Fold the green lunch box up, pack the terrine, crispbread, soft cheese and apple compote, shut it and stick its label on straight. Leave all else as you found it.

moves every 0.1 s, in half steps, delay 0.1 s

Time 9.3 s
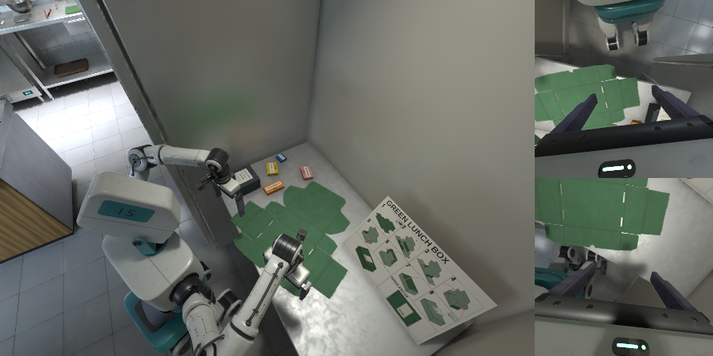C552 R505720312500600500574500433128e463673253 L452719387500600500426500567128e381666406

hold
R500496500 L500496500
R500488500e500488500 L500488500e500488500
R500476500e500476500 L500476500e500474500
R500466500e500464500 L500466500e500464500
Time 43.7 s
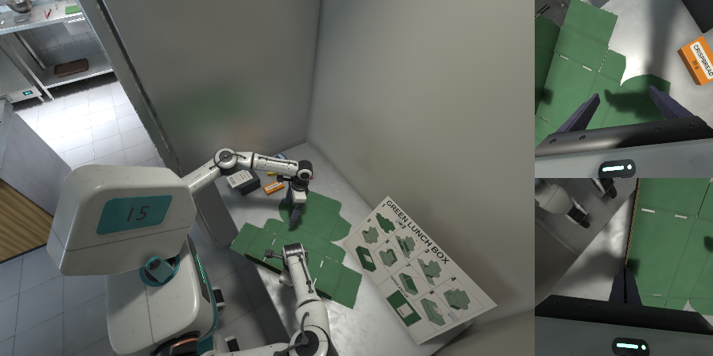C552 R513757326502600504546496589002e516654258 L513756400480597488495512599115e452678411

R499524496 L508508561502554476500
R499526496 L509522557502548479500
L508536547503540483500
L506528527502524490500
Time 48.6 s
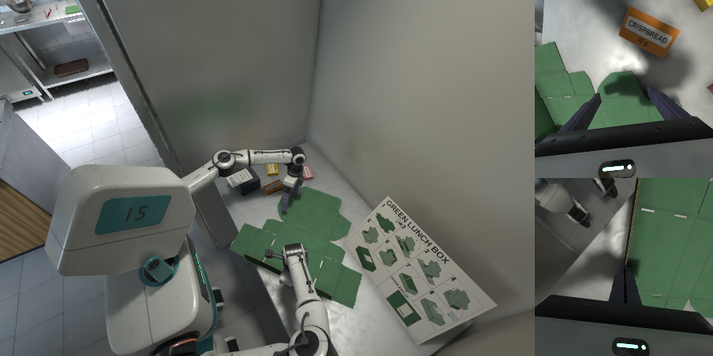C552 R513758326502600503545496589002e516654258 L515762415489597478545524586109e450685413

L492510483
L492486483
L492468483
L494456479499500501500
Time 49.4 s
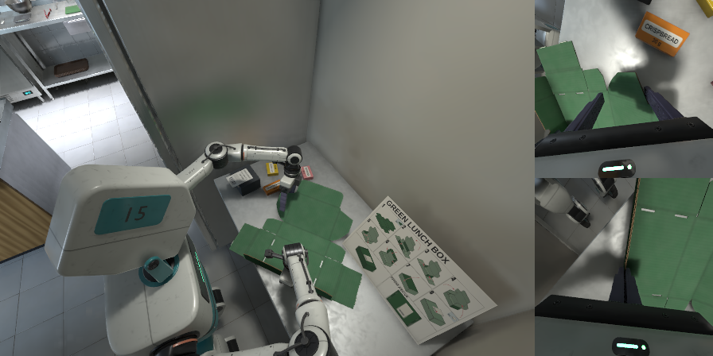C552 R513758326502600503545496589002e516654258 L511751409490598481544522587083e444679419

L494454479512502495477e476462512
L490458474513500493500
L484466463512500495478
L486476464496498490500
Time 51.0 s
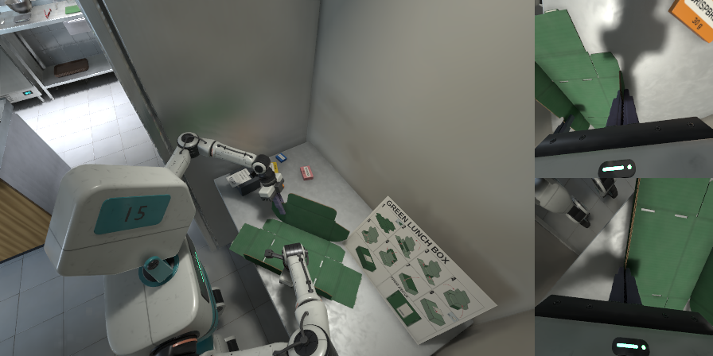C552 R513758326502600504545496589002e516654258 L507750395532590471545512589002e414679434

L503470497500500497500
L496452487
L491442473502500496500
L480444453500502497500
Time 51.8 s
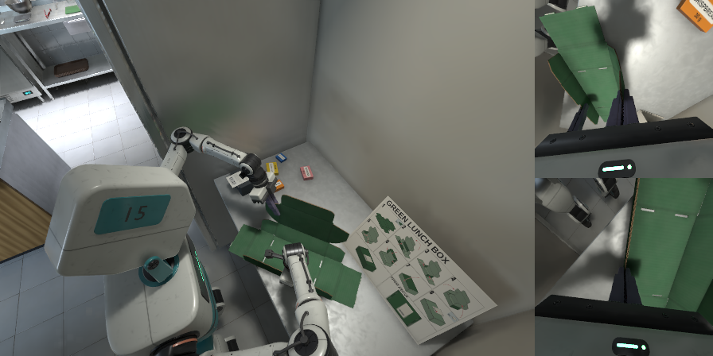C552 R513758325502600503544497590003e516654258 L500732383535591477544506590002e411672434

L474526434478504509500
L482542451478502509500
L491548470483500508500
L498544486488500505500
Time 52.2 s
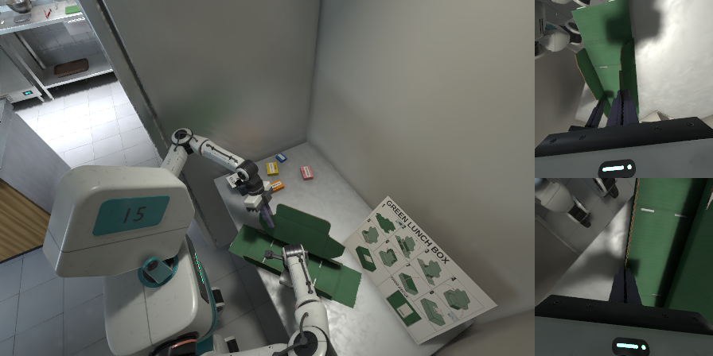C552 R513758325502600503544496590003e516654258 L494734370529589464545521587002e411673434

L503538494493498504500
L504536499494498503500
L506536500494498503500e499508501
L504540499496498501500
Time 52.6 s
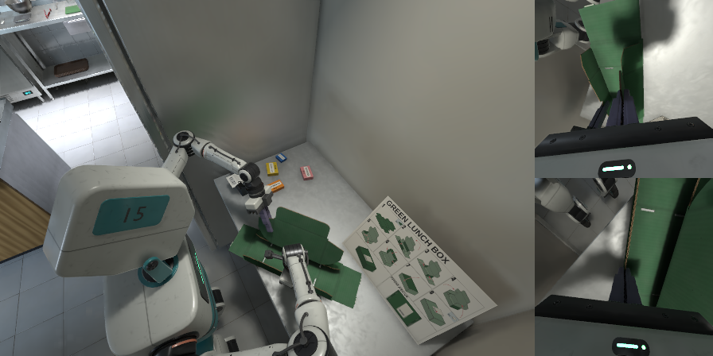C552 R513758325502600503544496590003e516654258 L493738368526587457544529585002e411677434

L502546496497498503500
L502550496498500504500
L500554494498500504500
L500558494498500507500
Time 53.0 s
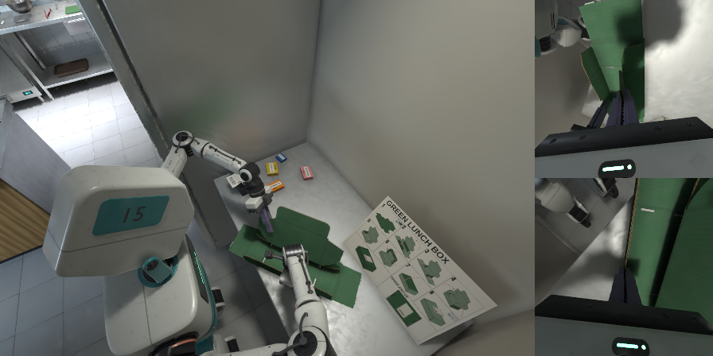C552 R513758325502600503544496590003e516654258 L493739368526585454544532584002e410677435

L497560494500500508500
L497558494
L497556494
L496554496
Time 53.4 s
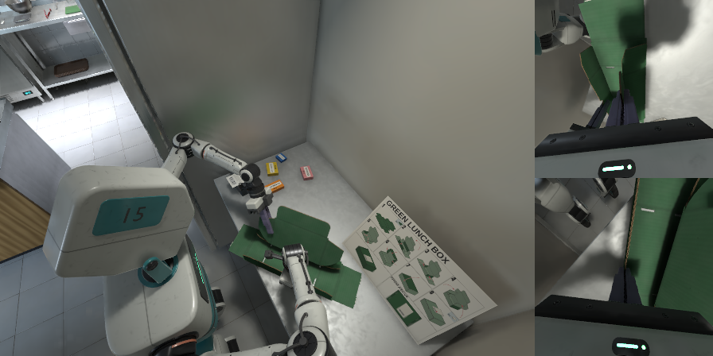C552 R513758325502600503544496590003e516654258 L493741367527583451543535583002e410679435

hold
L497550497
hold
hold
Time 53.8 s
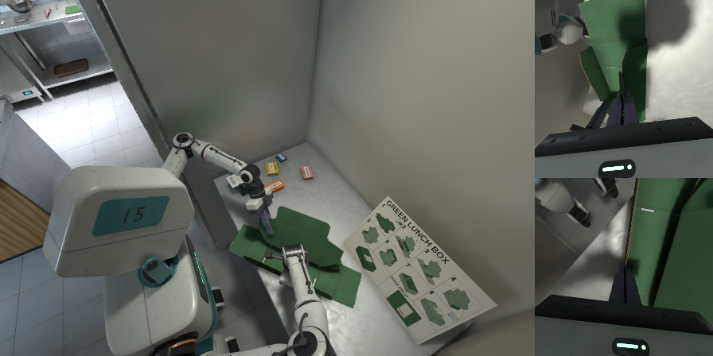C552 R513758325502600503544496590003e516654258 L493742367527583451543535583002e410679435

hold
hold
L497550497
L496554496
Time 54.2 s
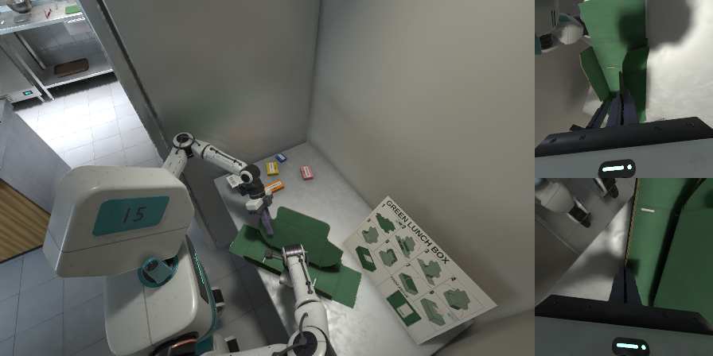C552 R513758325502600503544496590003e516654258 L493742367526583451543535583002e410680435

L495556494
L495556494
hold
hold
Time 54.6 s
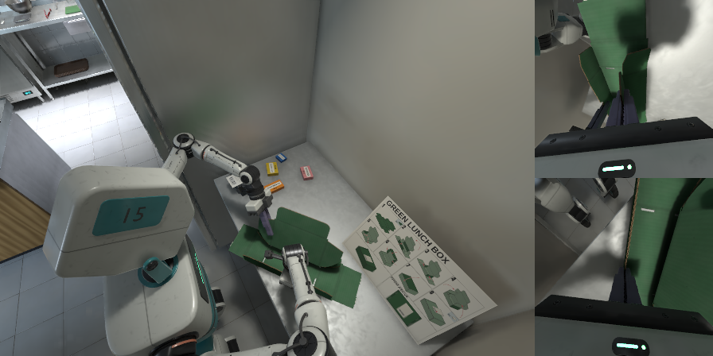C552 R513758325502600503544496590003e516654258 L493743366527583451543535583002e410680435

hold
hold
Le521490494
Le521474494
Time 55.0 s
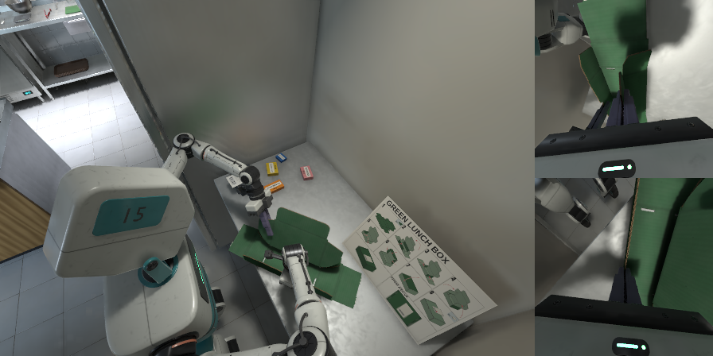C552 R513758325502600503544496590003e516654258 L493743366527583451543535583002e410680435

Le523464492
Le530458488
L496548498e529458487
Le532458484
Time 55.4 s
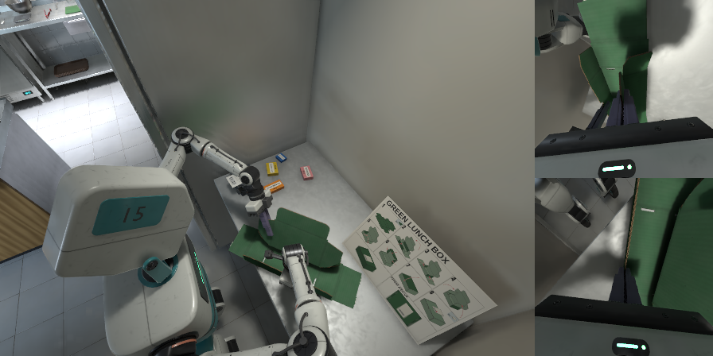C552 R513758325502600503544496590003e516654258 L493744366527583451543535583002e411672434

Le535456481
Le538456479
Le536456477
hold
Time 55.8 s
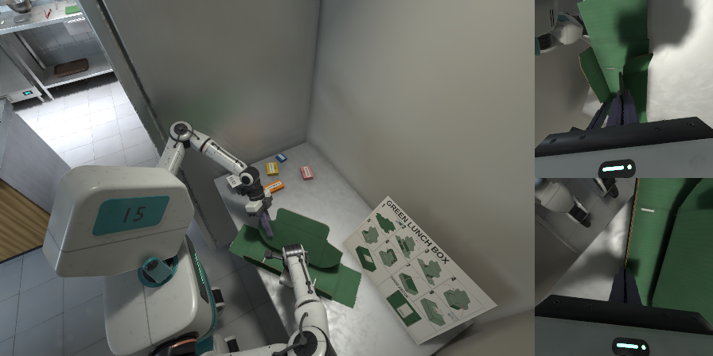C552 R513758325502600503544496590003e516654258 L493744366527583451543535583002e413663432

hold
hold
L501530507505502509518
L504516513504502510500e511508500
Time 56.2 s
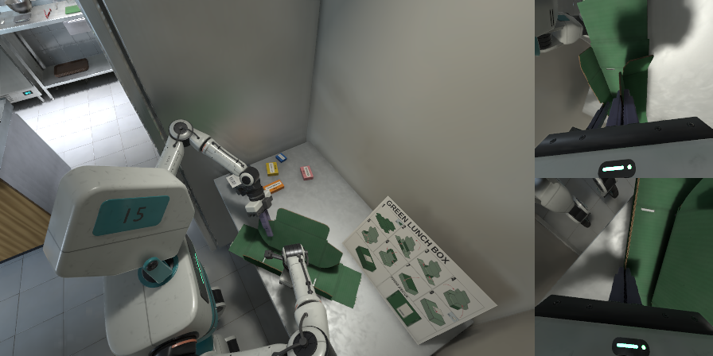C552 R513758325502600503544496590003e516654258 L493744366527583451543536583002e413660431

L505508517504502510500e510514502
L512498522501502507524e506514503
L523472539493502507500e503526506
L530458559485502511520e505528506
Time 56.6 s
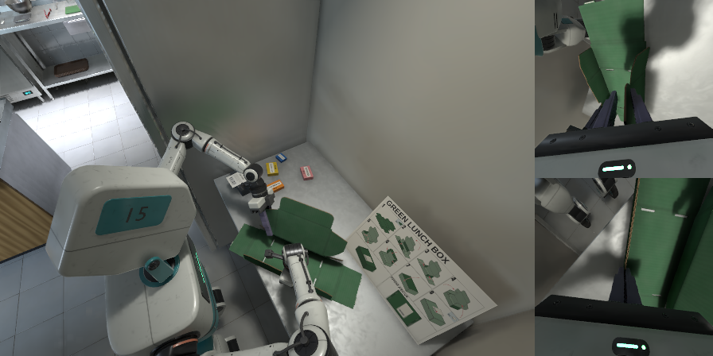C552 R513758326502600503545496589003e515654258 L494743369523583449542539582030e413663432

L538466574485500511500e517522501
L537482572487500507500e520518498
L511504544493500504500e506512500
L482518519e481506506
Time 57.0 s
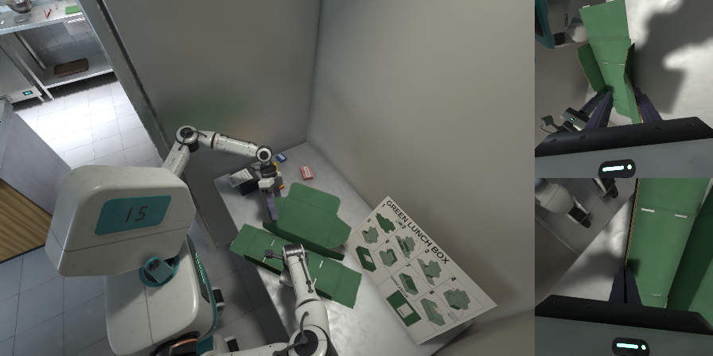C552 R513758326502600503545496589002e516654258 L501736384517578440540550577050e416669432

L452516522e450506514
L431508534500500500479e427506516
L424504541500500500500
L429504538
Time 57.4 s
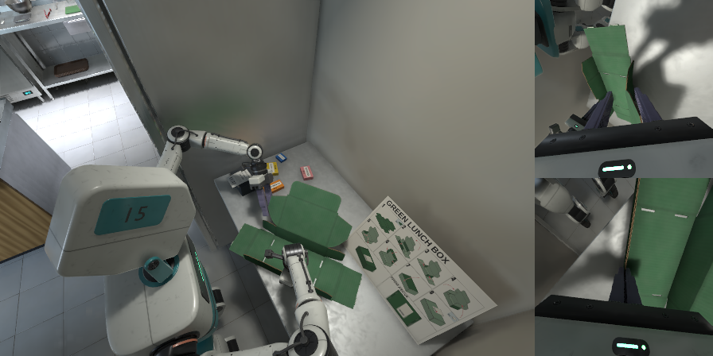C552 R513758326502600503545496589002e516654258 L489738390517578440540550577050e406670435

L457504524
L486504508
hold
hold
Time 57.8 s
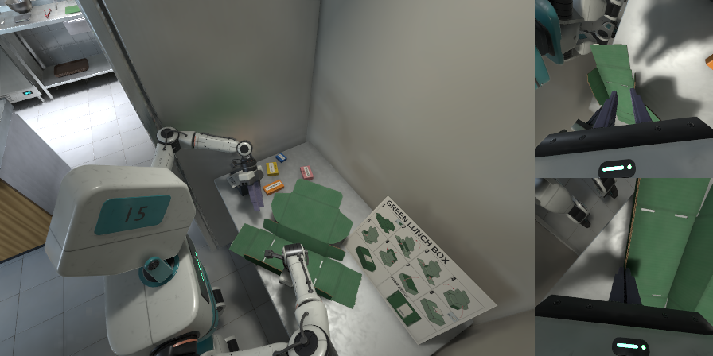C552 R513758326502600503545496589002e516654258 L480738394517578440540550577029e395673436

hold
hold
L515530522524502497479
L528562539548504490471
L540578528550502481500
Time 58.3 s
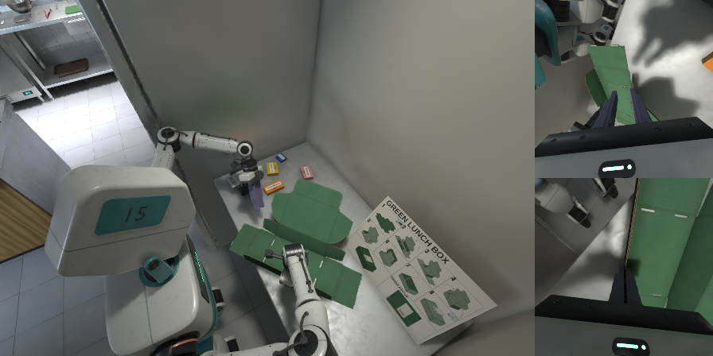C552 R513758326502600503545496589002e516654258 L481741396518582446541544580029e396672436

L546586506541498470500
L549586488528498471500
L545580475515498478500e531530501
L515552467500498489500e508534503
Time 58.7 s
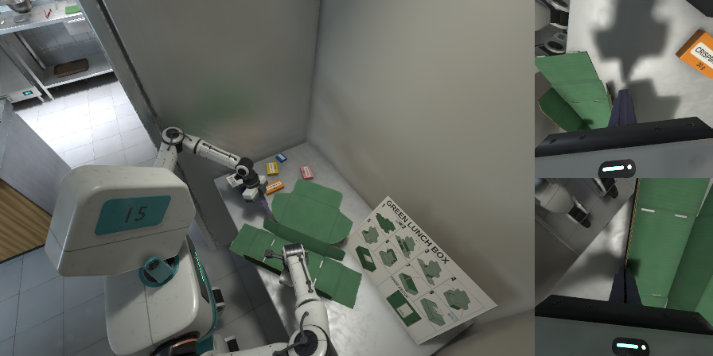C552 R513758326502600503545496589002e516654258 L491759398533591474545509589000e401673436

L482522460e489520502
L468506454512500495500e486504502
L468500445527500488500
L467504438534500487500e526514498
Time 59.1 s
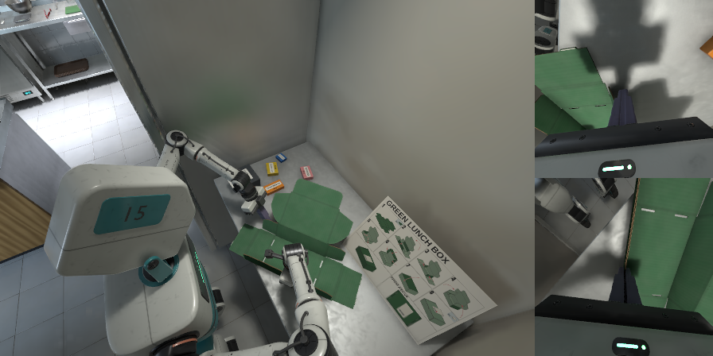C552 R513758326502600503545496589002e516654258 L490764389540589478545502589000e400677436

L487508427533500491500e577522491
L514504413526498498500e638514470
L543506405518498511500e675496444
L570512416515498522500
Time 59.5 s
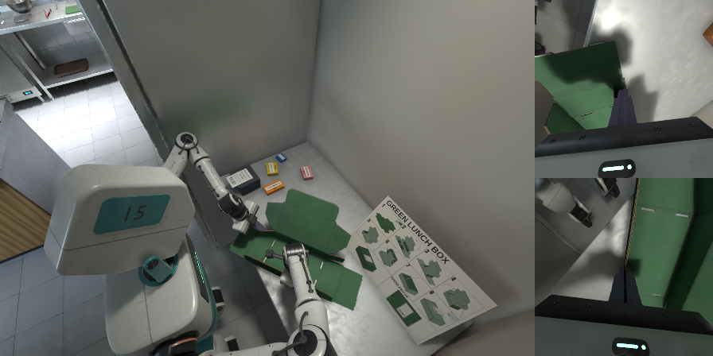C552 R513758324502600500546499589003e516654258 L486763376547589501542476588000e415679434

L576510467515494519500
R499524501 L576508500507498507500
L557510515
L531508515
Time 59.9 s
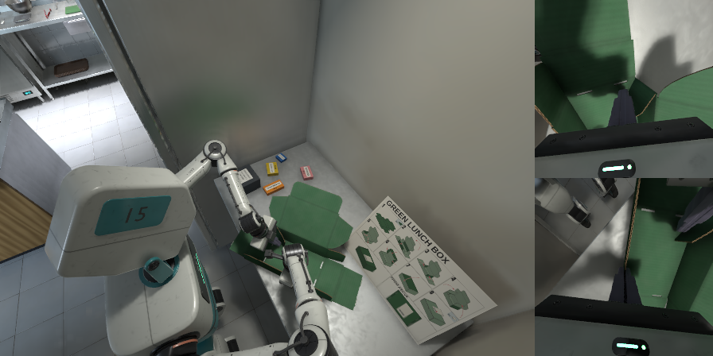C552 R513758325502600503546496589003e516654258 L502765365536593511543473586000e442678420

L470508500485500516500
L403510487465498538500e445500538
L375504483466498537500e432498544
L380496486485498519500e442498532
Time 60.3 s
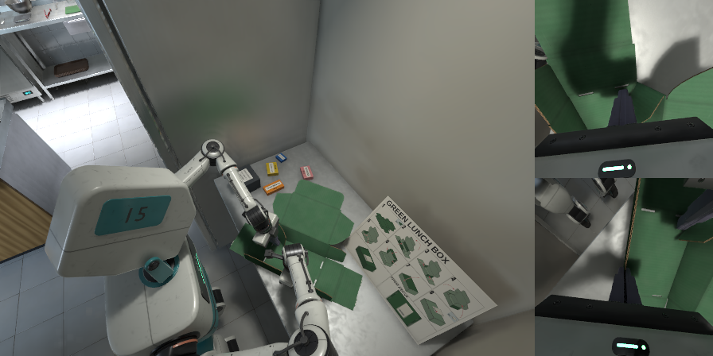C552 R513758325502600503546496589002e515654258 L495766365523597499545490589000e437678424

L385498482501500513500e467494517
L382502473508500512500e493494504
L394502457509500513500
L412504437511500515500
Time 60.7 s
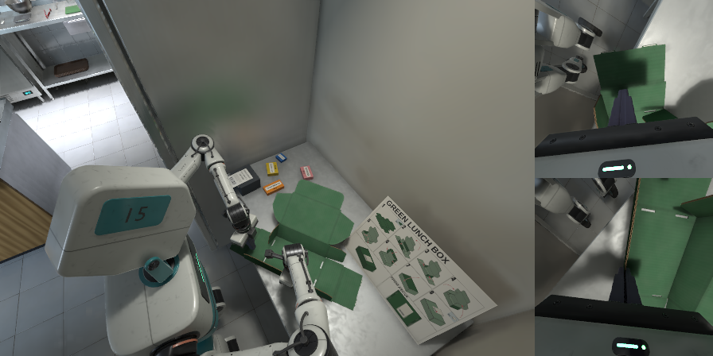C552 R513758325502600503546497589002e516654258 L469765361512599496545499589000e429677428

L457502428509500513500
L507502431507500510500
L540504455504500507500
L559508487e528500471
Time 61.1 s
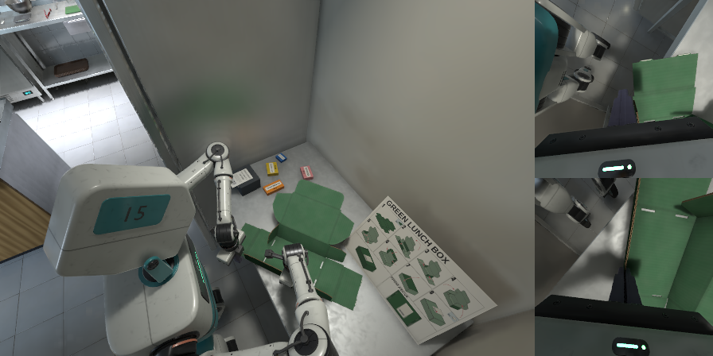C552 R513758325502600503546497589002e516654258 L458766346503600503545496589000e447679416

L559506519e496492504
L547504544497500500500
L555502550489500488500
L576502544480500472500
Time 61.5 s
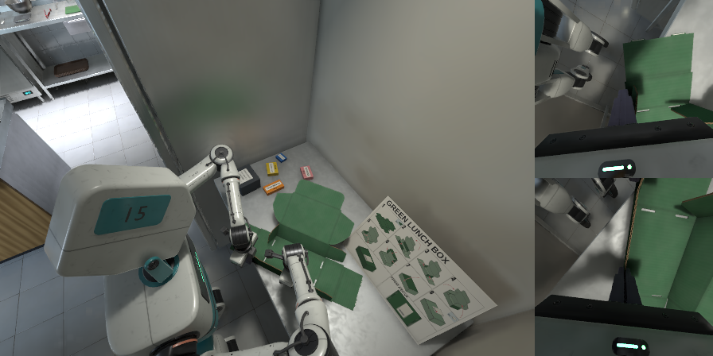C552 R513758325502600503546496589003e516654258 L469767348501600503545497589000e448678415

L584500520477500475500
L580500492478500491500
L568502464482500501500
L551502447484500504500e539510472
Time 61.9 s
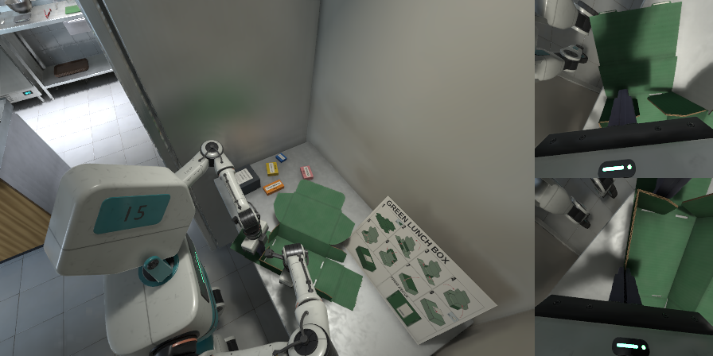C552 R513758326502600503547496588002e516654258 L486767352515598487545505589000e438681423

L531502452489500502500
L514504468
L488500514509496497500
L463500572523492495500
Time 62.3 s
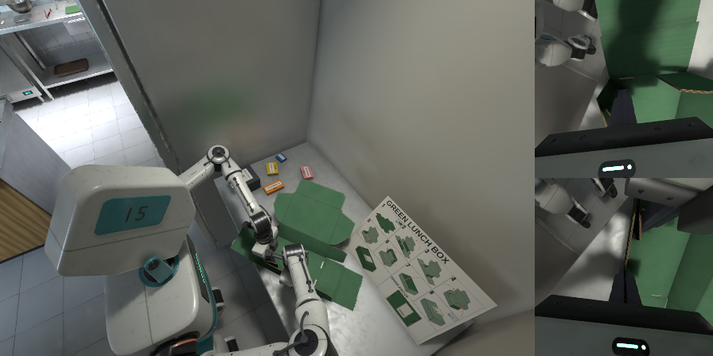C552 R513758325502600503547496588002e516654258 L493767343513597479545513588000e445683418

L447496587518476499500
L442496573504456507520e439488540
L441494557494436511500e435490539
L439494552494420514540
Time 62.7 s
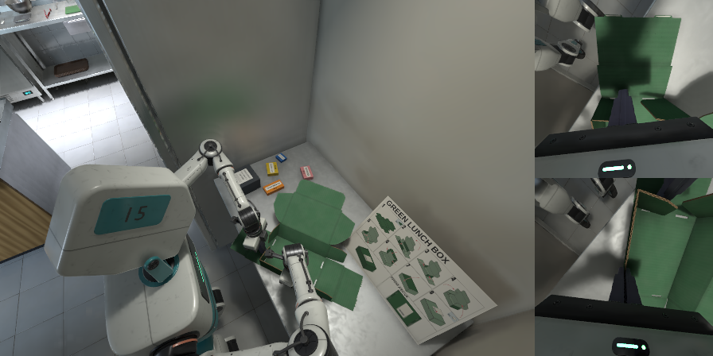C552 R513758325502600503547496588002e516654258 L482766358515599493527503596000e435679425

L437494550494410514540
L437496547494408514540
L456500532497434511535
L484502512500472506500
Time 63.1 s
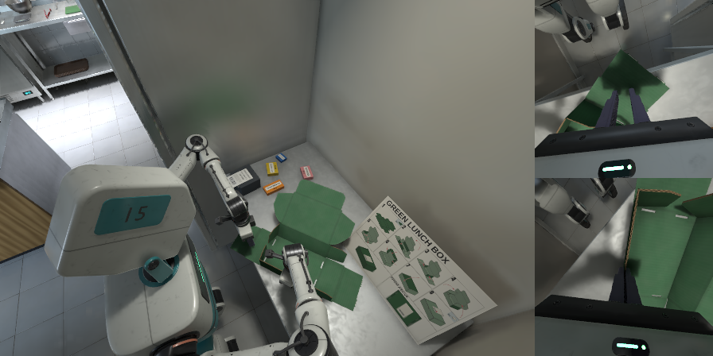C552 R513758325502600503547496588002e516654258 L468764369510599495463508592036e420680432

L500502503
hold
hold
hold
L481502506497464503525e484498504
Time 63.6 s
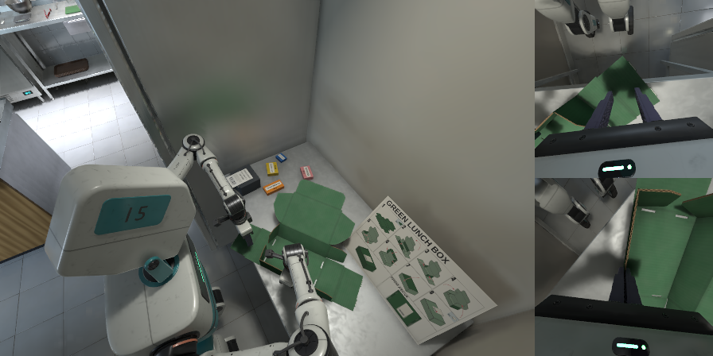C552 R513758325502600503547496588002e516654258 L466764371508600497451507587050e418680433

L461502509496428507500e471498510
L465504500496424507500
L482508489497438506527
L498516486494464497500
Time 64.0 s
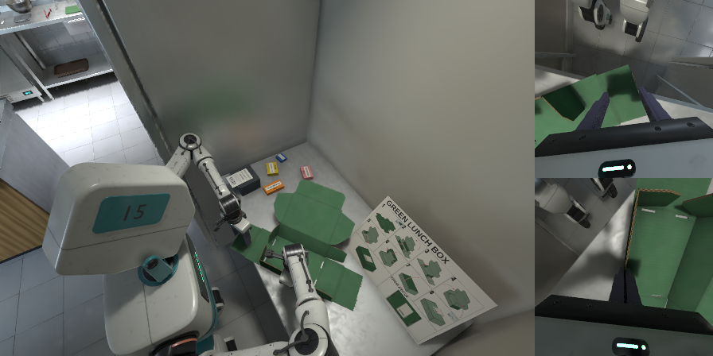C552 R513758325502600503547496588002e516653258 L460764371506600497420507560075e414680434

L509522486492488488515
L520520487491498484500
L529512487491500484500
L524504488493500487500
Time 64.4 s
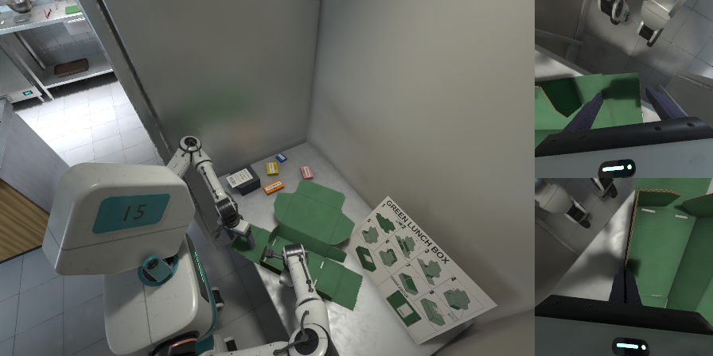C552 R513758325502600503547496588002e516653258 L461768368514599493412515546100e413684434

L519496494496500493500
L520480492496500493500
L522466491496500493488
L522456491
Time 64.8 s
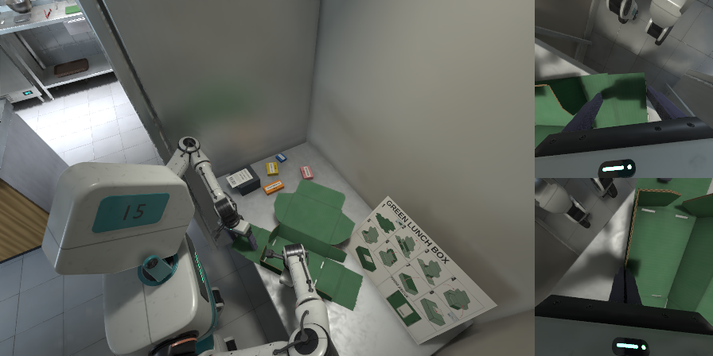C552 R513758325502600503547496588003e516653258 L463767367519598490413521545101e411685435

L521452494499500499479
L523454492505500509500e549464485
L526460490509500519500
L519474491508500514500
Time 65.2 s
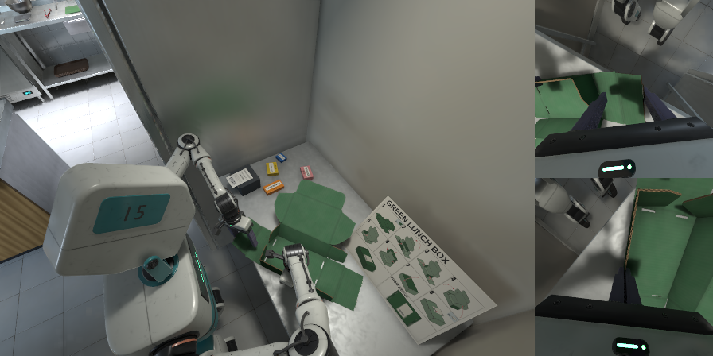C552 R513758325502600503547496588002e516654258 L467757365518598491413520545080e415679433

L509490497503500506500
hold
hold
hold
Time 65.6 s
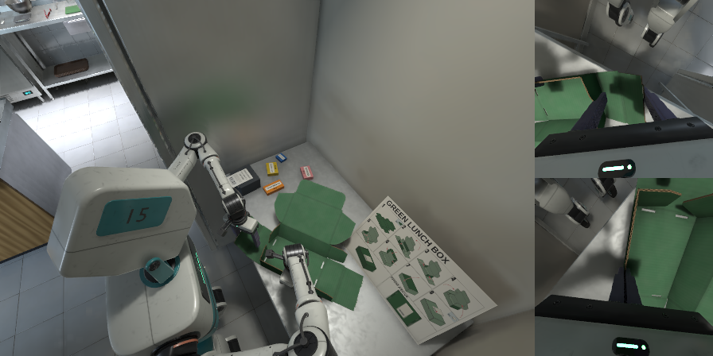C552 R513758325503600503547496588002e515655258 L469754364511599494412512546080e423676431

L498490527503500503490
L490478553504500507470
L477462549504500507500
L471444527501504504460
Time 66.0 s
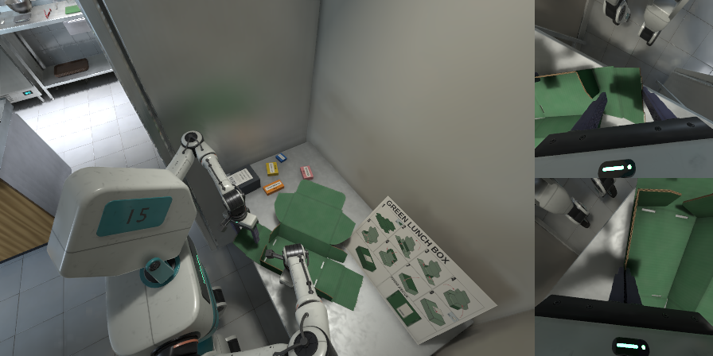C552 R513758325503600503547496588002e515654258 L468751369509600496412510546080e418675432

L489430502501514501500
L513428485503528497500
L529452470506546495500e539466483
L534480463504558493497
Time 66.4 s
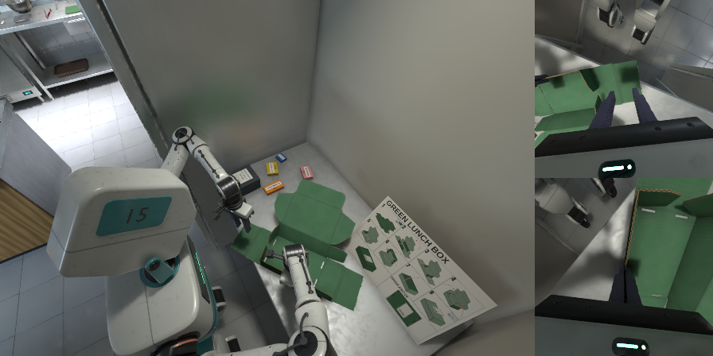C552 R513758325503600503547496588002e515655258 L465737371508600497417509556040e414670433

L537496460505564490500
L537500460505564490500
L537500460505564490500
L537500457505564490500
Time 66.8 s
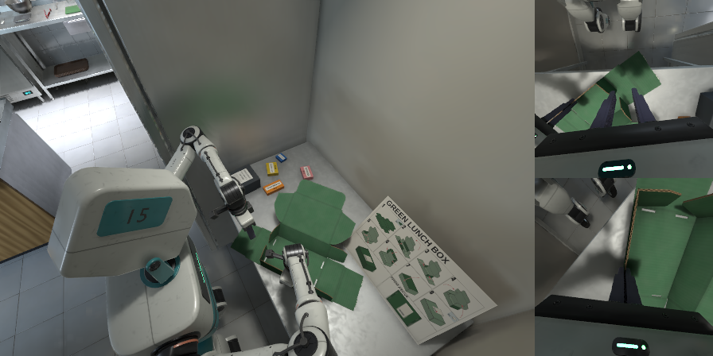C552 R513758325503600503547496588002e515655258 L473734362513599496453510587037e424667429

L537502457505564490500e539496480
L536506456505564490500
L536512450507562490500
L536524445510562490495
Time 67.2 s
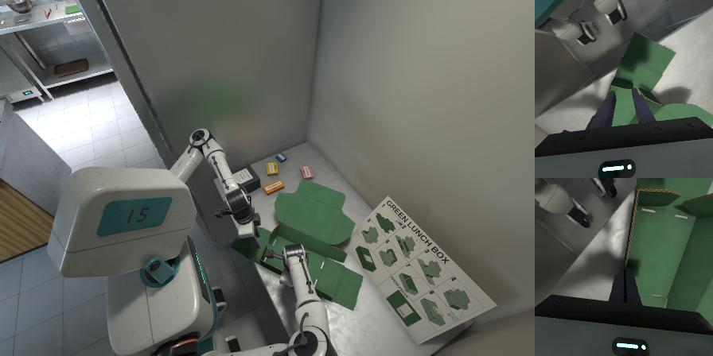C552 R513758325503600503547496588002e515654258 L480734352517598492501508600037e434667424

L533548442512556492500
L529574446512548495488
L518594467507528496500
L508600488503510497463e522546488
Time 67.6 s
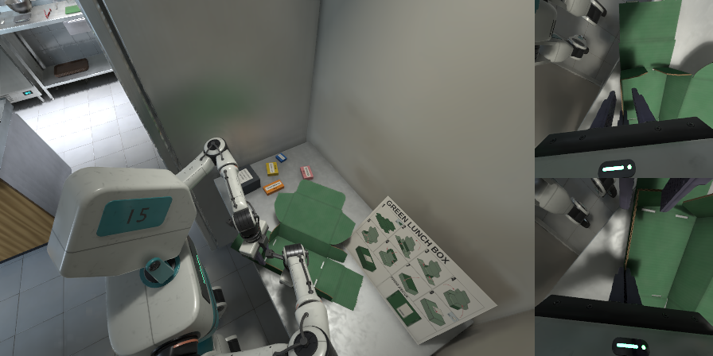C552 R513758325503600503547496588002e515654258 L487744340519598493543498590037e448672414

L501566499
hold
hold
L497518500497500503500
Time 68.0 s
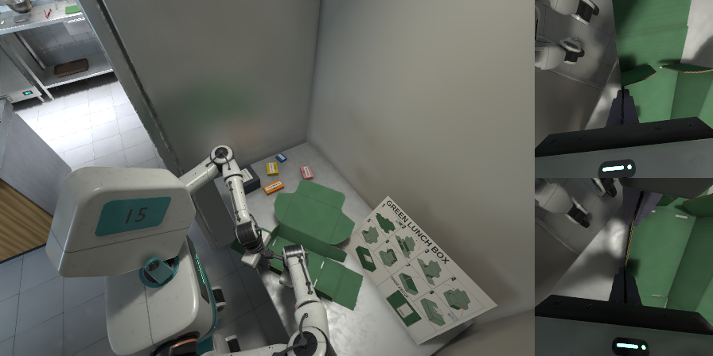C552 R513758325503600504546495588002e515654257 L489756338521598495546495588002e451677412

hold
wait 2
R496516501500500503528 L497530500
R496510501 L497538500
R494508503 L497540500
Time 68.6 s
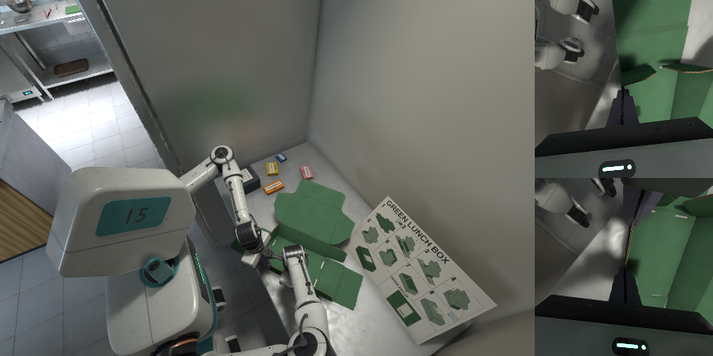C552 R513758325503600504546495588002e515654257 L489756338521597494546495588002e451677412

R494500503
R494462503
R508420503499500501504e486464483
R534422513501500501500e489472485
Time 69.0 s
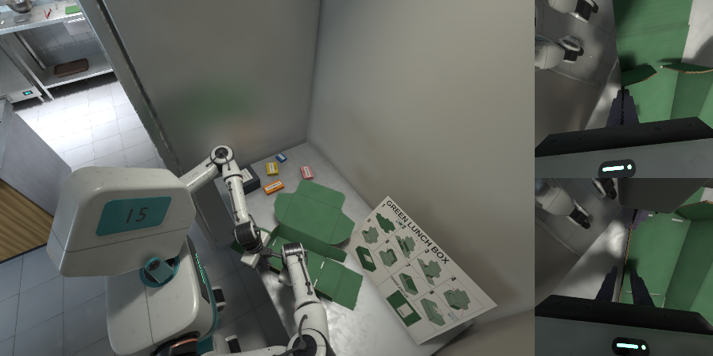C552 R512752326502600504546495589030e515653256 L489756338522597494546495588002e451677412

R563446526506500500490e499496493
R586476537510500499500e507516502
R599498542511500498484e511528512
R603506543511500498500e513536520
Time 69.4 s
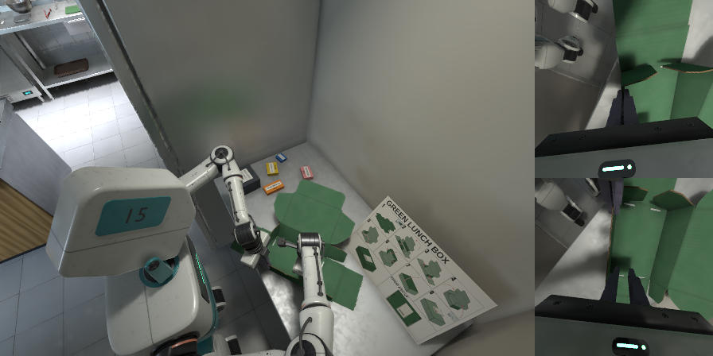C552 R526741332503600509546490588015e514651254 L489756338523597494546494588002e451677412

R603506543511498498495e512538524
R602508545513498496500e510540532
R602508545513500496500e507542537
R605506545513500496500e504548545
